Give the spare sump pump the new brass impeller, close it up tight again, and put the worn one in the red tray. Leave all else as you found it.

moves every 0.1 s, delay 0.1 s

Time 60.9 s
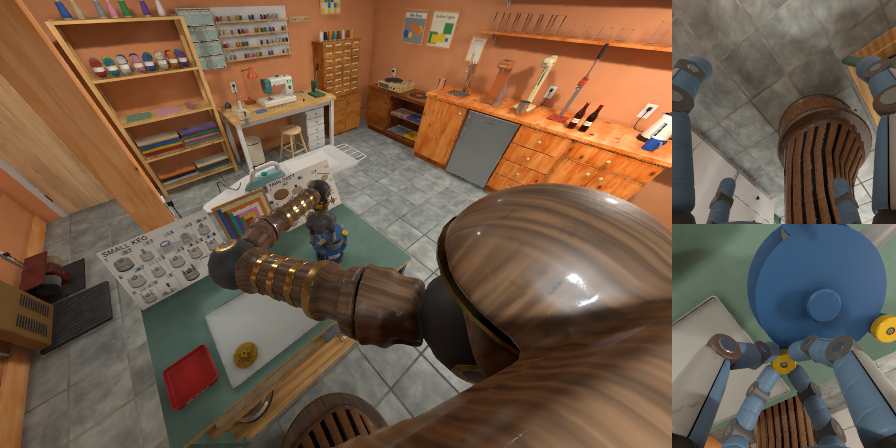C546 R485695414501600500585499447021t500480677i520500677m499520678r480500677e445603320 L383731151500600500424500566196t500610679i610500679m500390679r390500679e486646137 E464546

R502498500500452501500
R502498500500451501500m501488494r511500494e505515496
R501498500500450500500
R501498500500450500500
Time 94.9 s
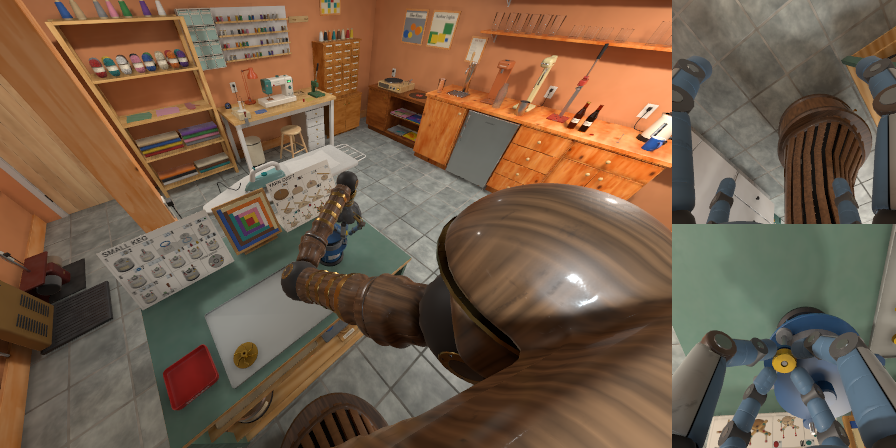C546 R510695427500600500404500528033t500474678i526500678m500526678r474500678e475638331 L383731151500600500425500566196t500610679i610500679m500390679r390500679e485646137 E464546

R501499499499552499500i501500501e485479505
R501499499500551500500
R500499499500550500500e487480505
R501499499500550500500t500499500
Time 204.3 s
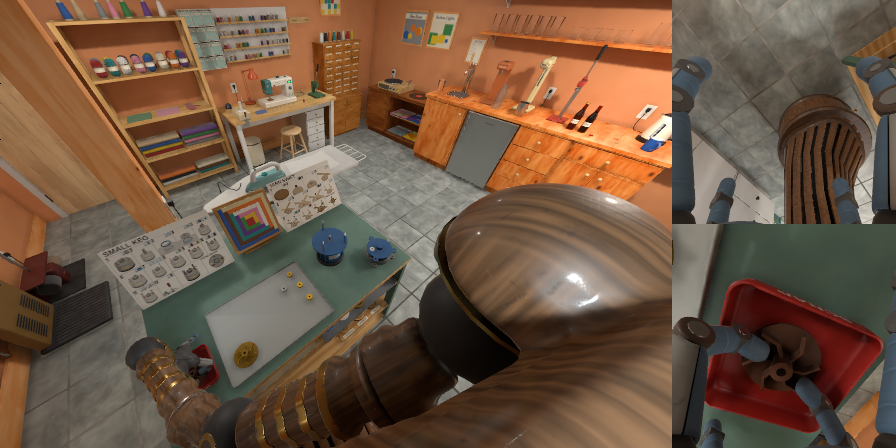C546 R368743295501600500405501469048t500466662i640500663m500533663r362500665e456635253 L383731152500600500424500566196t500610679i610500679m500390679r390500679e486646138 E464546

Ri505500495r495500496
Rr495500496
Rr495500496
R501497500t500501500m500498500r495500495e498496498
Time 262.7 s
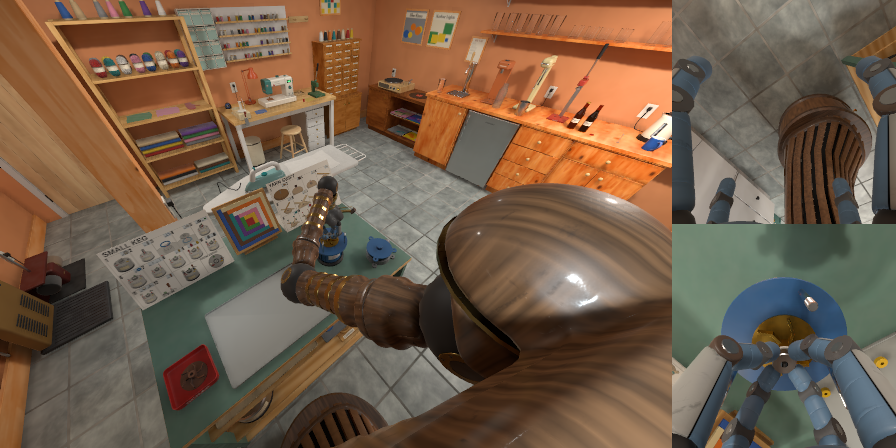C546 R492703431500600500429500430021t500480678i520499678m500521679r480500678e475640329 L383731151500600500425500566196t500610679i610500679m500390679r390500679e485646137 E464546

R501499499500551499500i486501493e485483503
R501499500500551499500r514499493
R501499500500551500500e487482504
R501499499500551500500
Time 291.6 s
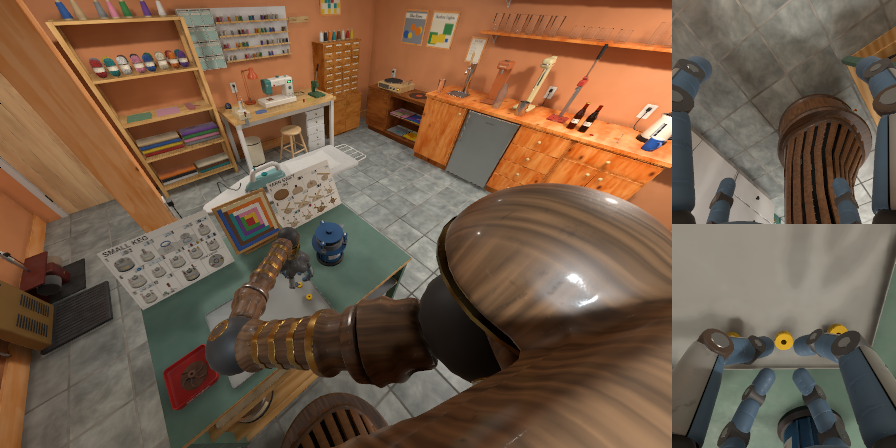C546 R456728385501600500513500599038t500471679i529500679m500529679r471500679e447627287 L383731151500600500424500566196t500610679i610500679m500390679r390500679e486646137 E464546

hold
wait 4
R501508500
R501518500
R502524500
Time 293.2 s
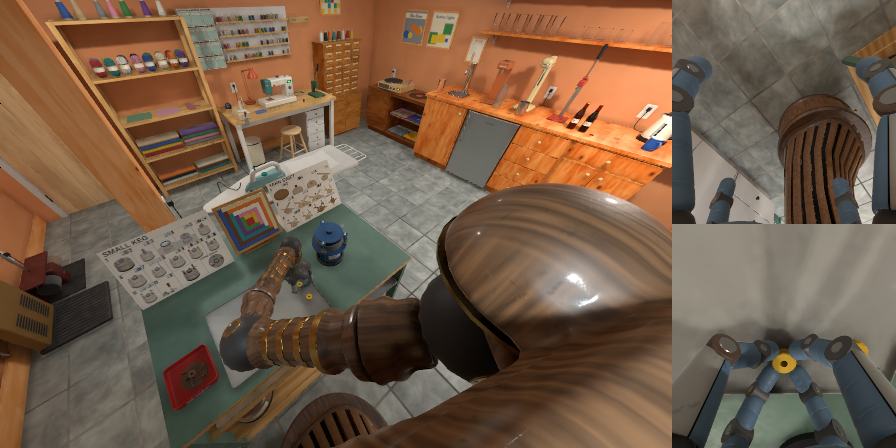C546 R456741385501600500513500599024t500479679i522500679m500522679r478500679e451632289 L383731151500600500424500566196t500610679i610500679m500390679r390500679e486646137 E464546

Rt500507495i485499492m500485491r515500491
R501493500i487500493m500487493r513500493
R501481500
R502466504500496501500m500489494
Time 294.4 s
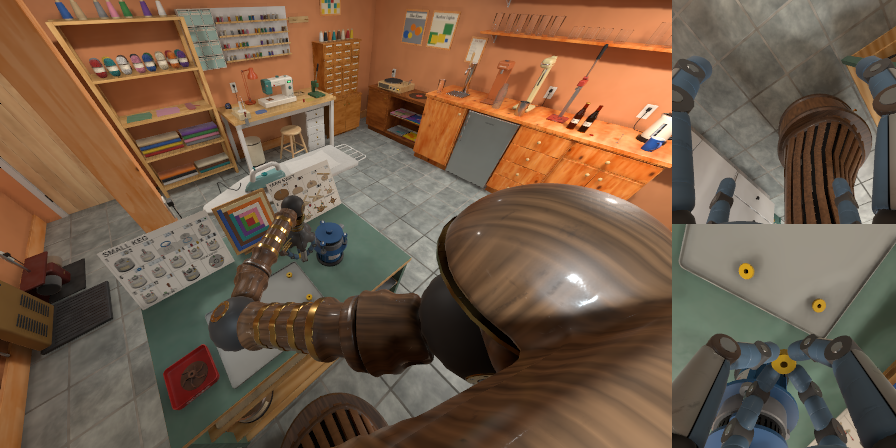C546 R462698400500600500457500590021t500479677i520499678m500520677r480500678e447623298 L383731151500600500424500566196t500610679i610500679m500390679r390500679e486646137 E464546

R518482539500458500500e515503539
R519491540500454500500e520507540
R520494542500452500500e523507541
R521494543501451500500e525505542
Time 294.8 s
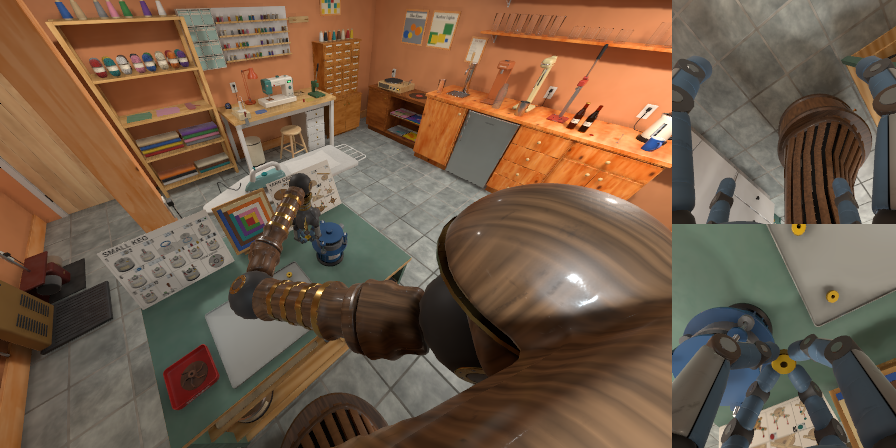C546 R469689417500600500413501549021t500479677i520499678m500520677r480500678e453623315 L383731151500600500424500566196t500610679i610500679m500390679r390500679e486646137 E464546

R521494544501451501500e526501543
R520494543501453501500e527498542
R518494540501457501500e526496538
R516495534501462501500e523495533
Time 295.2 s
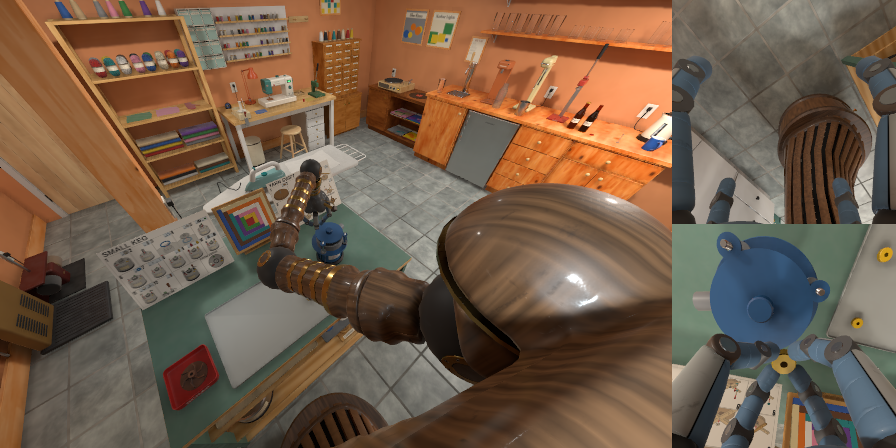C546 R477686436501600499403500478021t500480677i520499678m500520677r480500678e464624333 L383731151500600500424500566196t500610679i610500679m500390679r390500679e485646137 E464546

R512497525501472501500
R508497516501483501500
R504497507501492500500
hold
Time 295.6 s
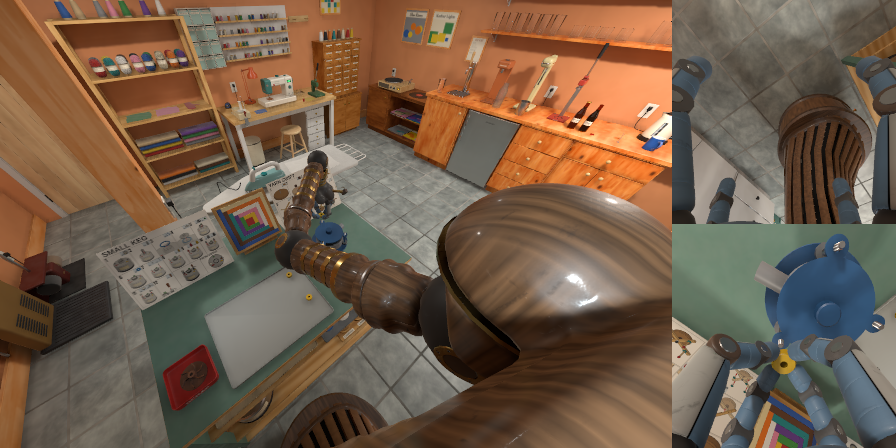C546 R482685447500600499421500438021t500479677i520499678m500520677r480500678e472622344 L383730151500600500425500566196t500610679i610500679m500390679r390500679e485646136 E464546

hold
R500500499501500501500
hold
R501503499500491500500
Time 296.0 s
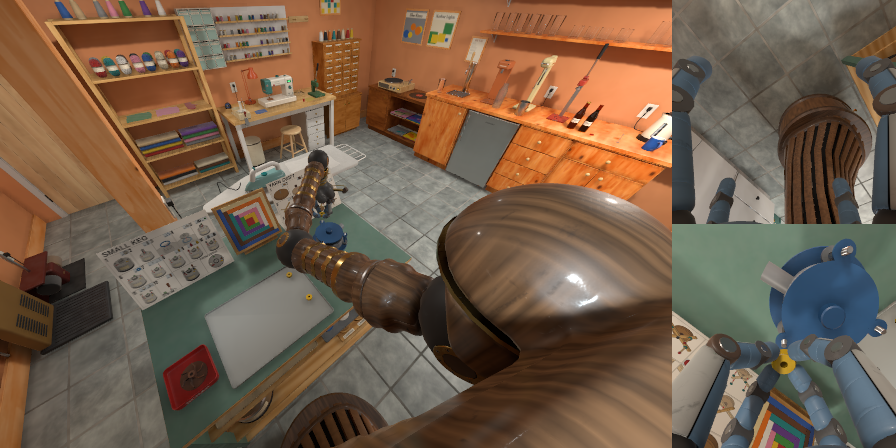C546 R483684448500600500423500437021t500479677i520499678m500520677r480500678e473622345 L383731151500600500424500566196t500610679i610500679m500390679r390500679e486646137 E464546

R501508499500477500500
R501511499500471500500e507508500
R501510499500473500500
R501508500501482500500
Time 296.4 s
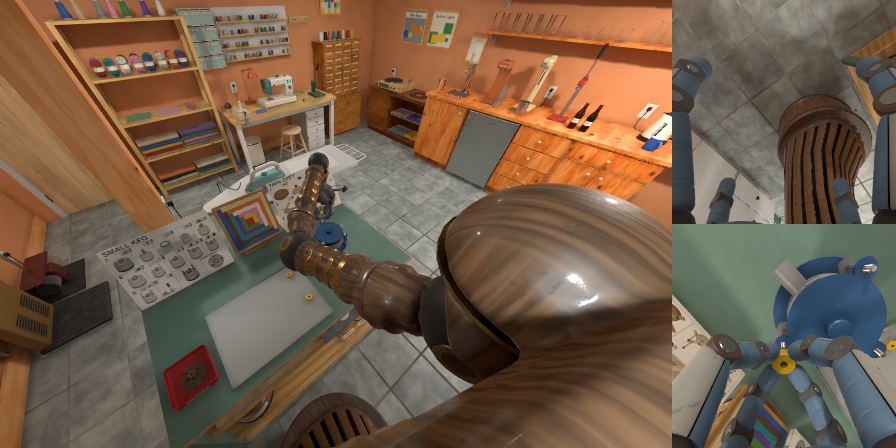C546 R482688448500600500443500418021t500479677i520499678m500520677r480500678e475625344 L383731151500600500424500566196t500610679i610500679m500390679r390500679e485646137 E464546

R502510499m499489494
R501510499500499501500
R501510500
R501508500
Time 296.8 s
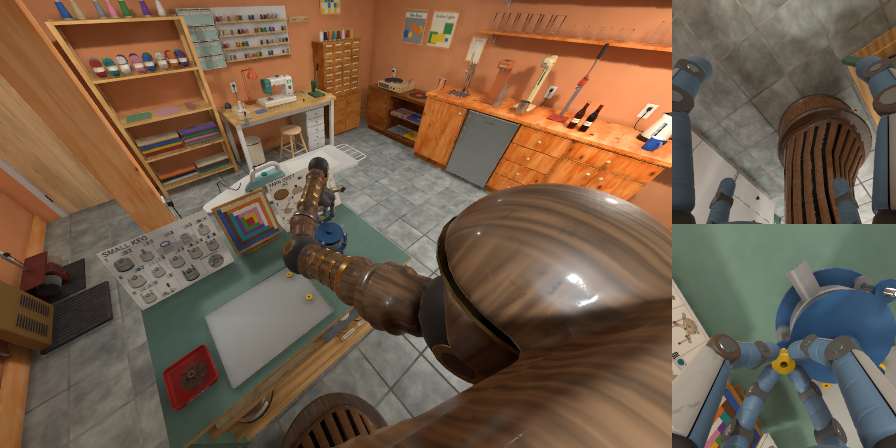C546 R482692448500600500458500409021t500480677i520499678m500520677r480500678e477627344 L383731151500600500424500566196t500610679i610500679m500390679r390500679e485646137 E464546

hold
hold
hold
R501500500500521500500
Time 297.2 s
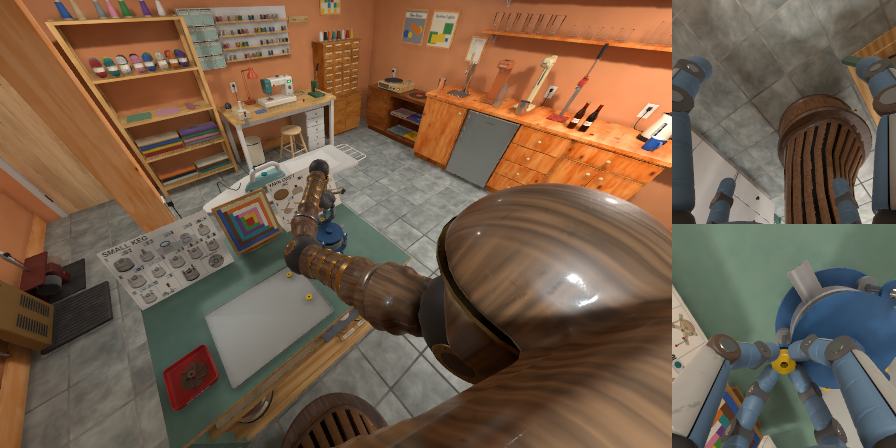C546 R482694448500600500457500410021t500480677i520500678m500520677r480500678e477628344 L383731151500600500424500566196t500610679i610500679m500390679r390500679e485646137 E464546

R501499500500541500500e491489501
R501499500500548500500e487484501
R500499499500549500500e488483502
R500499499500549500500
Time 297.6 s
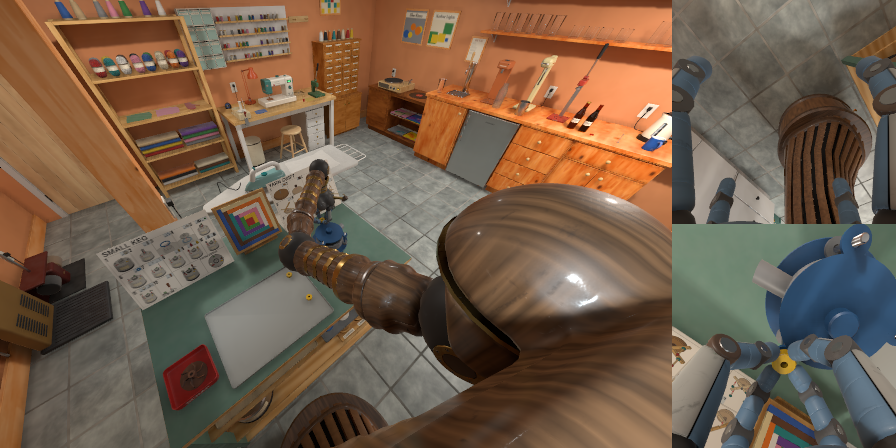C546 R482694448500600500414500448021t500480677i520499678m500520677r480500678e474624344 L383731151500600500424500566196t500610679i610500679m500390679r390500679e485646137 E464546

R501499500500549500500e493488502
R501499500500549500500
R501499499500549500500e494489503
R501499500500549500500
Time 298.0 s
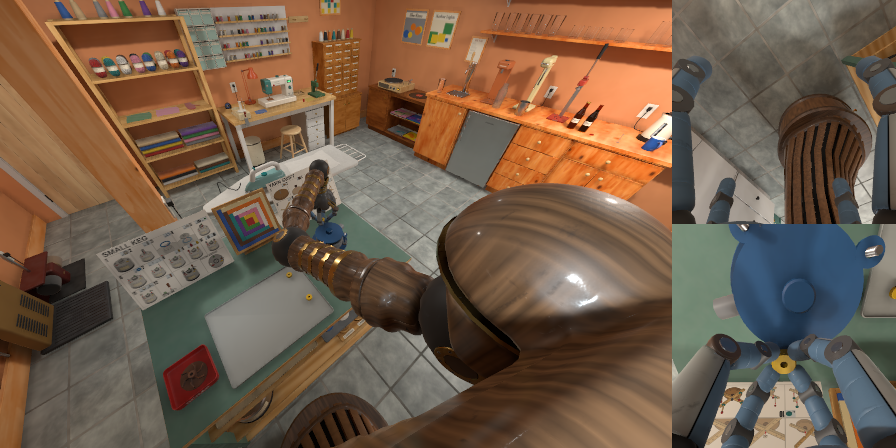C546 R482695448500600500402500521021t500480677i520499678m500520677r480500678e470619344 L383731151500600500424500566196t500610679i610500679m500390679r390500679e485646137 E464546

R501499500500549500500e495488503
R500499500500549500500
R500499499500548500500
R501499499500548500500e495489503
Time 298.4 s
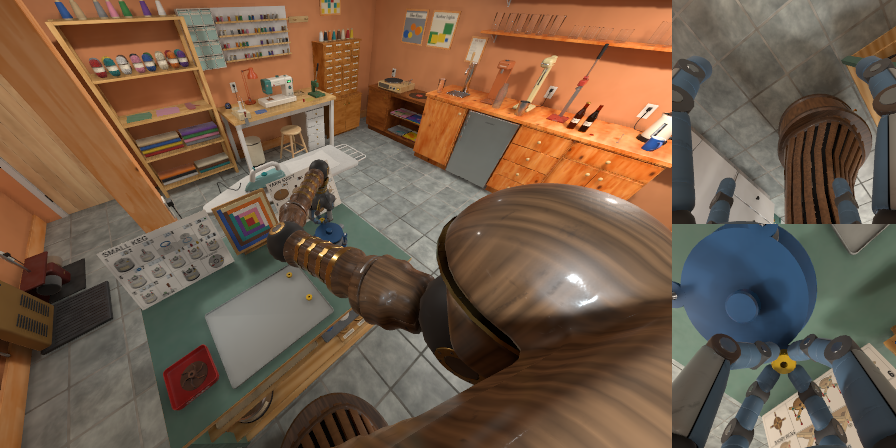C546 R482695448500600500443500582021t500480677i520499678m500520677r480500678e468615345 L383731151500600500424500566196t500610679i610500679m500390679r390500679e485646137 E464546

R501499500500549500500
R500499499500549500500i487502494m499489495
R501499500500549500500e498491503
R501499500500549500500
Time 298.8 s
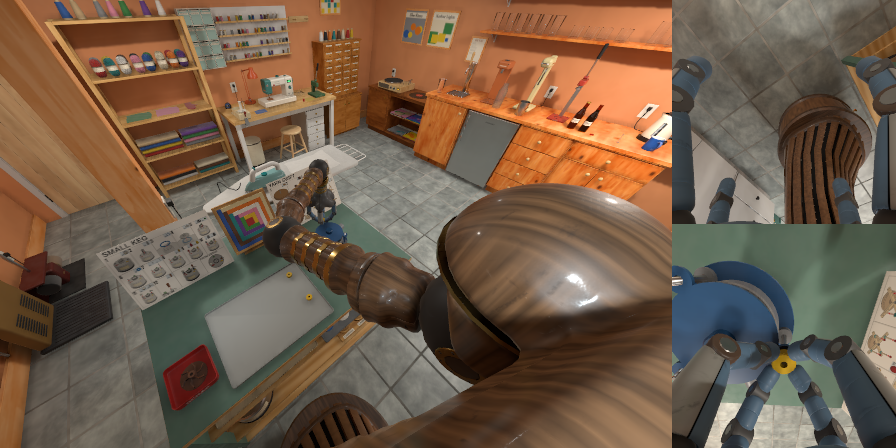C546 R482695448500600500513500599021t500480677i520500678m500520677r480500678e466610346 L383731151500600500424500566196t500610679i610500679m500390679r390500679e485646137 E464546

R501499499500548500500
R501499500500547500500e498490503
R501499500500547500500
R501499499500547500500
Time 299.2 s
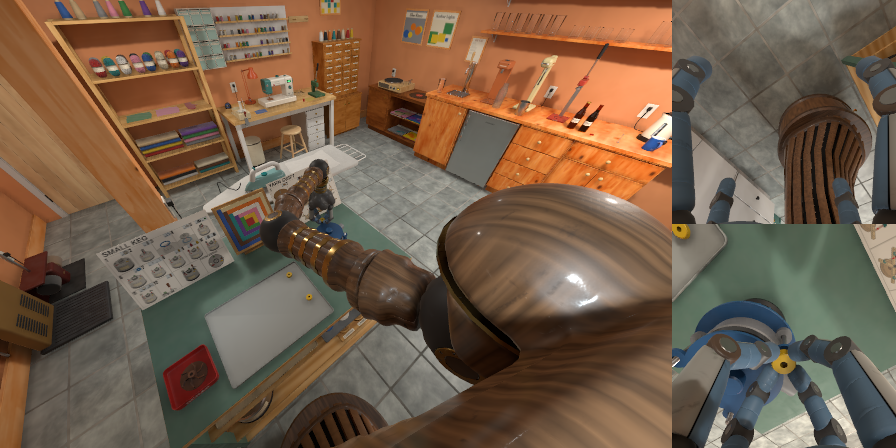C546 R482695448500600500576500565021t500480677i520500678m500520678r479500678e465606347 L383731151500600500424500566196t500610679i610500679m500390679r390500679e485646137 E464546

R501499499500547500500e499493503
R501499499501547500500
R501499499501547500500
R501499499500546500500e500494504
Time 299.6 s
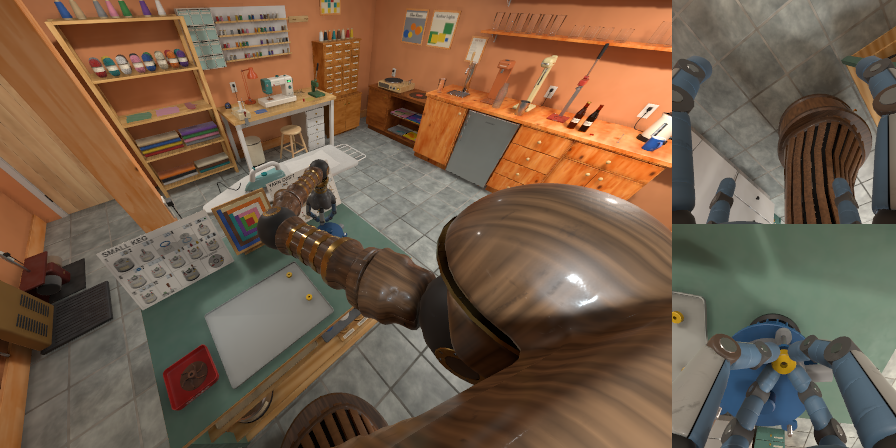C546 R482695448500600500600500498021t500480677i520500678m500520678r480500678e464604347 L383731151500600500424500566196t500610679i610500679m500390679r390500679e485646137 E464546

R501499500500546500500
R501499500500547500500e500492503
R501499499500547500500
R501499499500546500500t500505497i490500494m500490495r511500494e499492502
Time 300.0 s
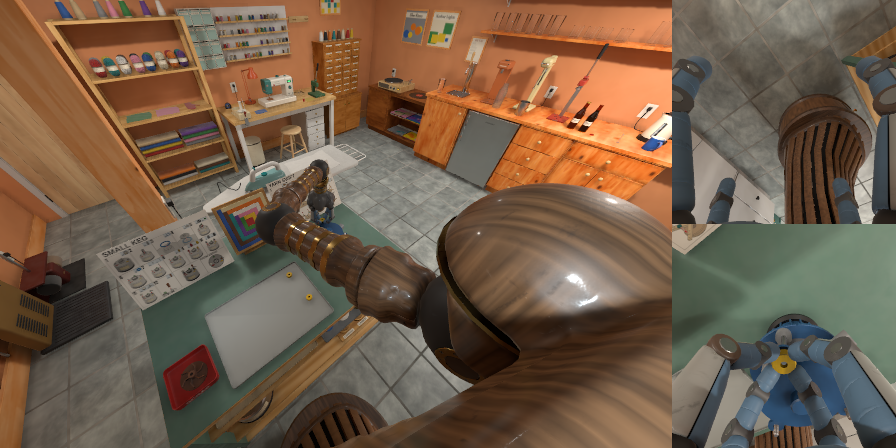C546 R483695448500600500574500433021t500480677i520500678m500521678r480500678e463601348 L383731151500600500424500566196t500610679i610500679m500390679r390500679e485646137 E464546

R500498499500546500500t500502499i496500498m500496498r504500498e499489505
R500499499500547500500t500499500i500501500m500501500r499500500
R501499500500522500500t500499500i501501500e502505499
R501499500500483500500t500498500i501501500m499502500r498500500
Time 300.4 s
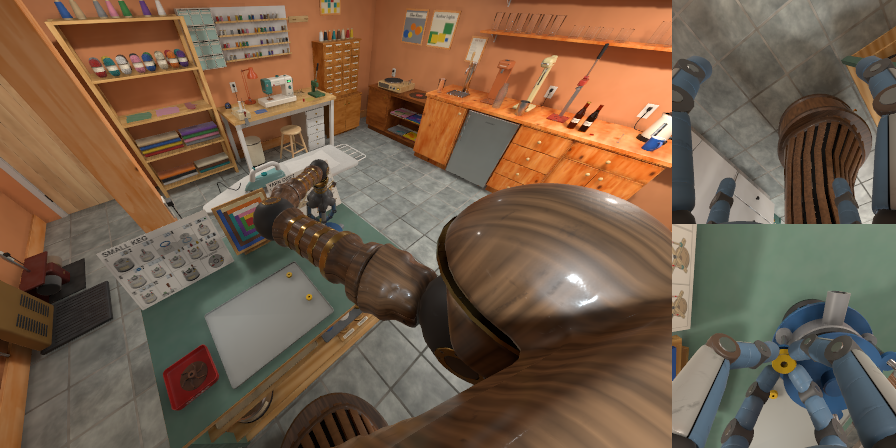C546 R482695448500600500518500402024t500478678i521500678m500522678r478500678e463597349 L383731151500600500424500566196t500610679i610500679m500390679r390500679e485646137 E464546

R501499499500460500500t500498500i502500500m499502500r498500500
R501499499500454501500t500496500i504499500m500504500r496500500
R501500499500453501500m501504500
R501500500500453500500t500499500i503499499m501502500
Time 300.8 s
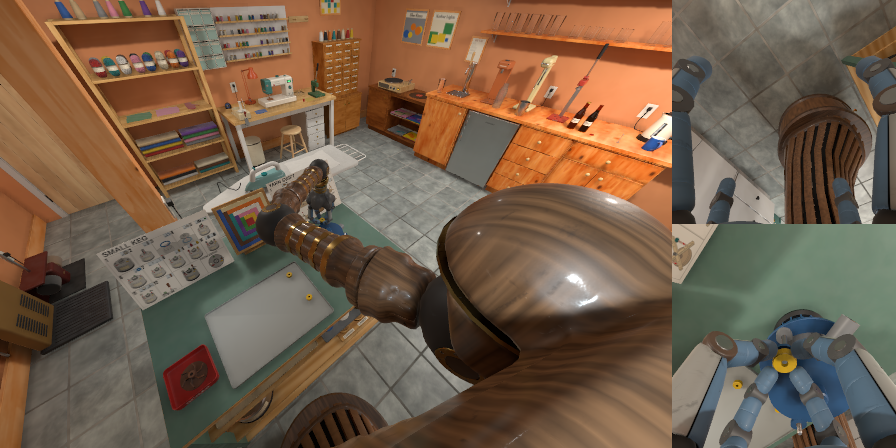C546 R482694448500600500568500427030t500475678i525500679m499525678r475500678e463601348 L383731151500600500424500566196t500610679i610500679m500390679r390500679e485646137 E464546

R501500499500453500500t500499500i503500500m500502500r498500500e503508499
R501499499500453500500t500498501m500502500r498500500
R502499500500454500500t500497501i502500501r498500501e503505500
R502500500500454501500
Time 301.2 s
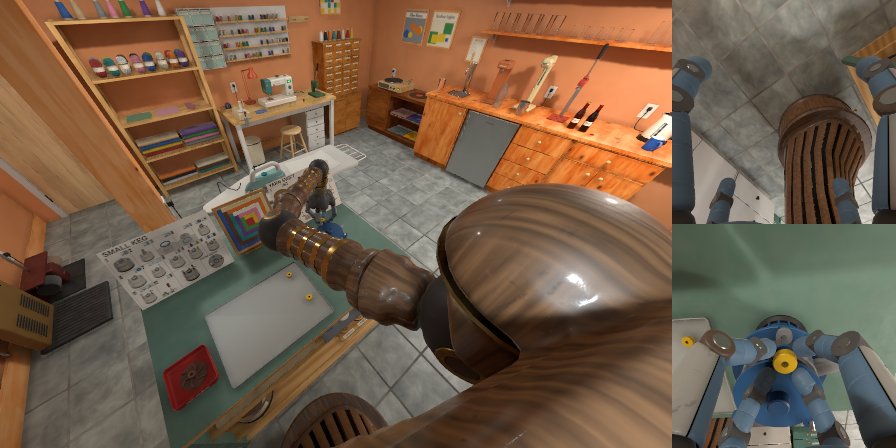C546 R482695448501600500600499490035t500473678i527500678m500527678r473500678e464605347 L383731151500600500424500566196t500610679i610500679m500390679r390500679e485646137 E464546

R501499500500453501500
R501499499500453500500r499500500e503507500
R501500499500453500500
R501499499500452500500
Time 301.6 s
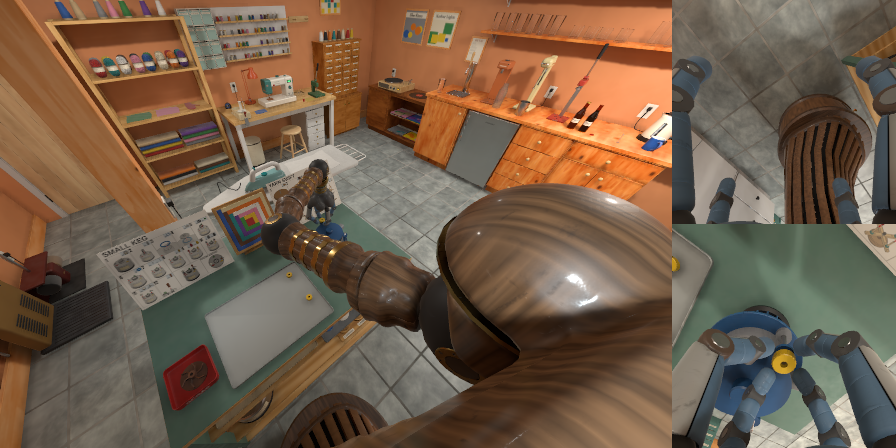C546 R482694448500600500581500558037t500472679i528500679m500528678r472500679e465608346 L383731151500600500424500566196t500610679i610500679m500390679r390500679e485646137 E464546

R502500499500451500500e504508500
R501500500500451500500
R501499500500451500500
R501499499499452500500e505507501
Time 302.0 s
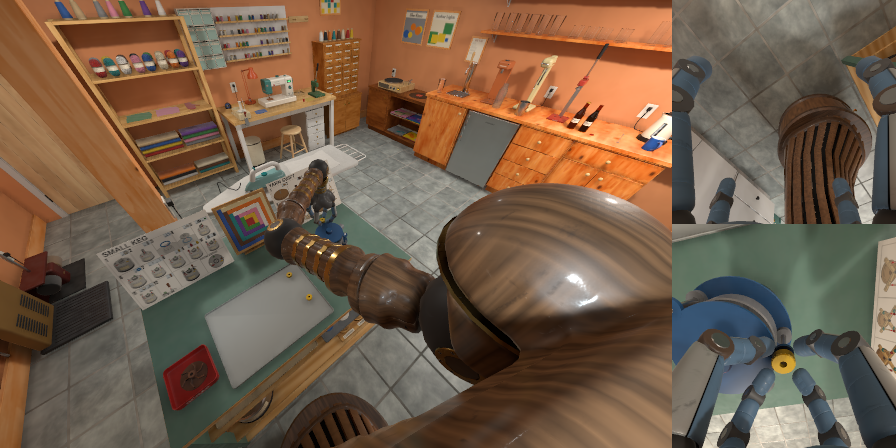C546 R482694448501600500520500598037t500472679i528500679m500528678r471500679e467612345 L383731151500600500424500566196t500610679i610500679m500390679r390500679e485646137 E464546

R502500499499452500500
R501499500500451501500
R501499499500451501500e506509499
R501500499500451500500
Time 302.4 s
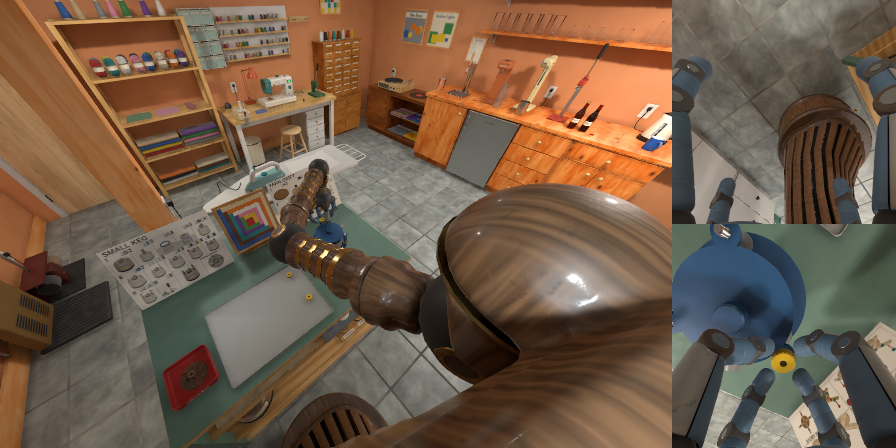C546 R482694448500600500448500585037t500472679i528500679m500528678r471500679e469616345 L383731151500600500424500566196t500610679i610500679m500390679r390500679e485646137 E464546

R501500500500451500500e506508500
R502500499500452500500
R501499500500452501500
R501499499500451500500e507509500
